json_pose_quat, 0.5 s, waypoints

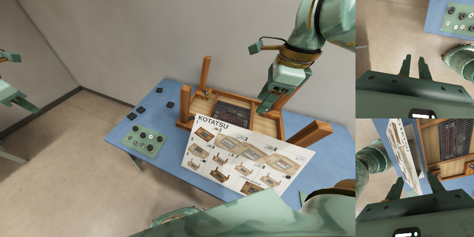R 348 -338 396, 0 0 -100, 74 -67 0, 62. L 556 384 357, 21 5 -98, -67 -72 -18, 21. Base. Head -15 50. Camera 153 -18 640, 62 -17 -77, -26 -97 0
{"right": {"position": [0.348, -0.338, 0.396], "rotation": [0.001, -0.915, -0.403, 0.000], "gripper": 0.062}, "left": {"position": [0.556, 0.384, 0.357], "rotation": [0.061, -0.922, 0.371, -0.089], "gripper": 0.021}, "base": [0.000, 0.000, 0.000], "head": [-0.263, 0.871]}

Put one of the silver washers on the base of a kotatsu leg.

{"right": {"position": [0.347, -0.339, 0.395], "rotation": [0.002, -0.915, -0.403, -0.001]}, "left": {"position": [0.555, 0.382, 0.358], "rotation": [0.062, -0.922, 0.371, -0.089]}, "base": [0.042, 0.105, -0.015]}
